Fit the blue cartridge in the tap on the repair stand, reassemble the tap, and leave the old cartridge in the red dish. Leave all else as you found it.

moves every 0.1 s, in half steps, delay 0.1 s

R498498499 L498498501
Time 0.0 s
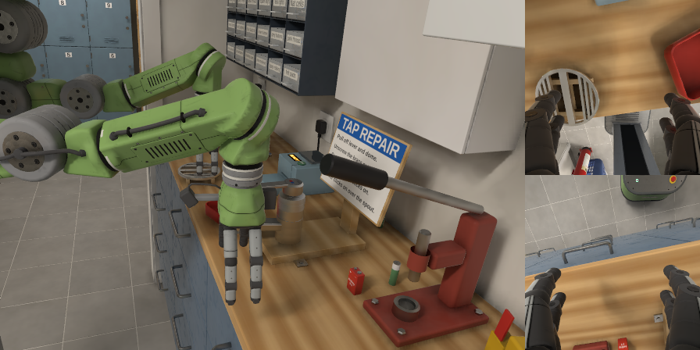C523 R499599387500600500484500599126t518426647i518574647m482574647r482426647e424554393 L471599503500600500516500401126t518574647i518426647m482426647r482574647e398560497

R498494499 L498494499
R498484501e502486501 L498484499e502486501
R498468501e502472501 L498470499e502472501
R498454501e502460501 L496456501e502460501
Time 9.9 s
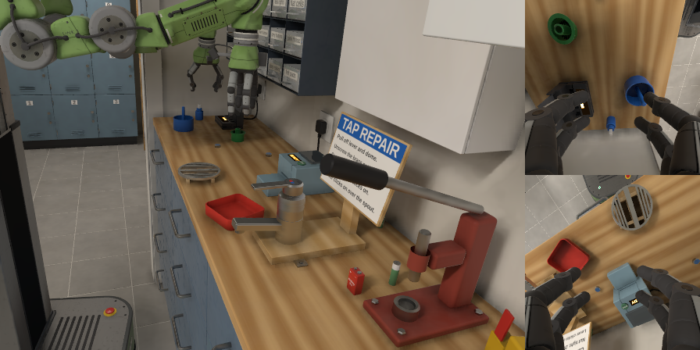C523 R493562507500600500509500600064t518456647i518536647m482536647r482464647e421519488 L452577636494598519404499472063t518544647i518465647m482465647r482535647e390537591

R488500542500464500500t500510500i500495500m500495500r500505500 L476536599512482501500t500490500i500512500m500512500r500488500
R490498537502466501500i500498499m500498499r500502499 L474540597512484501500t500488500i500506500m500506500r500494500
R489498530502466501500t500510498i500481495m500481495r500519495 L476542593510486503500t500488500i500504500m500504500r500496500
R491500524502466501500t500502500i500499500m500499500r500501500 L476538583506492502500t500497499i500503499m500503499r500497499
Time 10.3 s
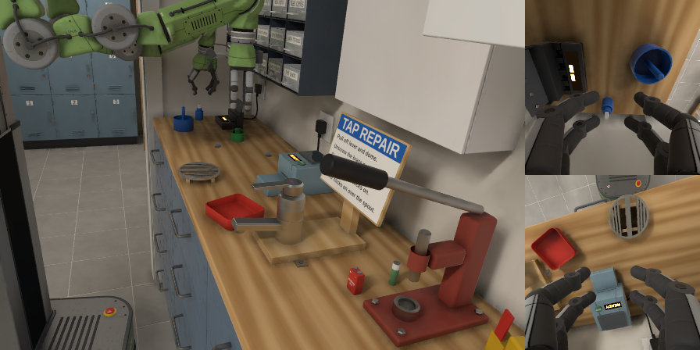C523 R491562515500600499486500599049t518466647i518530647m482530647r482470647e420518491 L448584654489596524407499462040t518533647i518476647m482476647r482524647e392539596

R493500519500466500500t500505499i500496499m500496499r500504499 L480532571t500490497i500518494m500518494r500482494
R495498509501478498500t500501501i500508502m500508502r500492502 L484526556502500499500t500497500i500501500m500501500r500499500
Rt500501500i500505501m500505501r500495501 L488518540t500497501
L493508519t500499501
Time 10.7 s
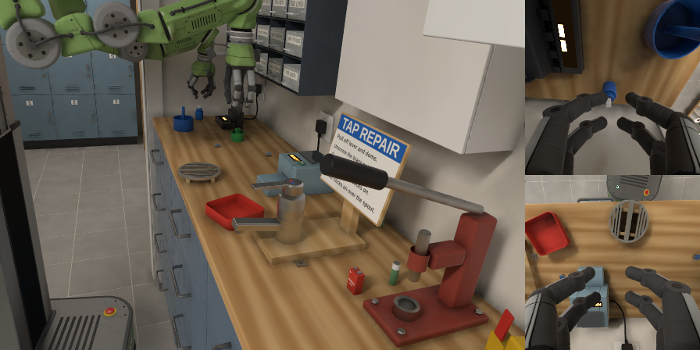C523 R490562520500600500465500594037t518471646i518525646m482525646r482475646e420517493 L444591670487596526409499458020t518522645i518486644m482486644r482513644e393541604

hold
hold
L499498498
hold
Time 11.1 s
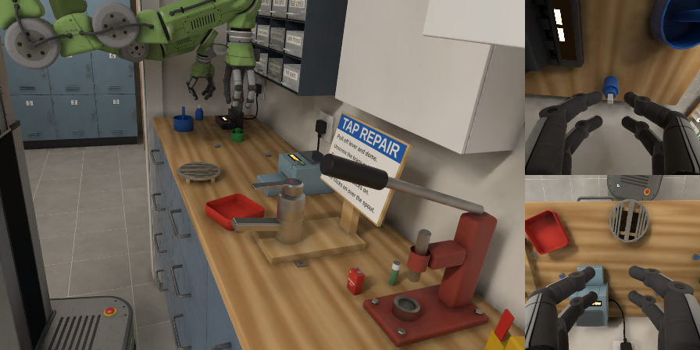C523 R490562520500600500464500593042t518471646i518529647m482529647r482471647e420517493 L443593673488596527409500459027t518522646i518479647m482479647r482521647e393541605

hold
R497500497 L499498498
R497504497 L499500496
hold
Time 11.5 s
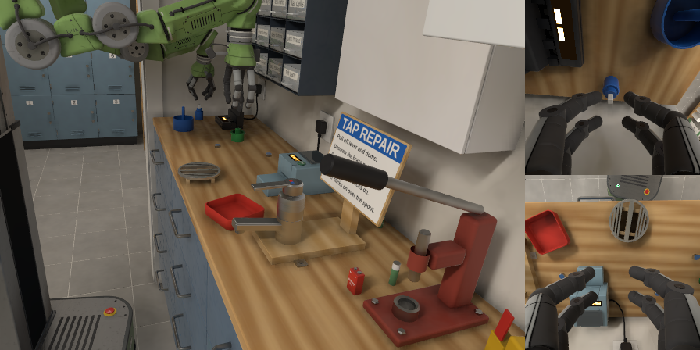C523 R490562520500600500465500594042t518471646i518529647m482529647r482471647e420517493 L443593673488596527409500459027t518522646i518479647m482479647r482521647e393541605

R499500496
hold
hold
L492500514500496500500
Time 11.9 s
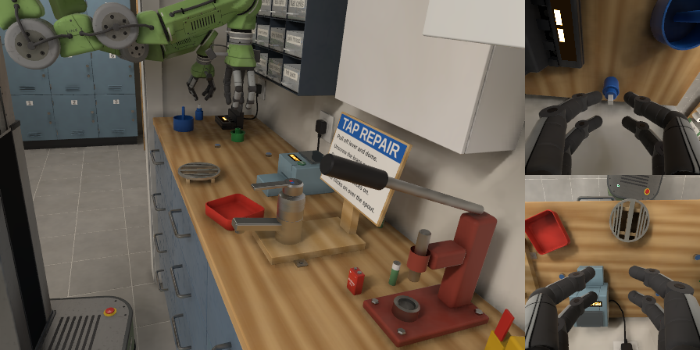C523 R491563519500600500465500594042t518471646i518529647m482529647r482471647e420518493 L443593673488596527409500459027t518522646i518479647m482479647r482521647e393541605

L485504531500494500500
L482510541500492500500
L482520541500492500500
L487530525
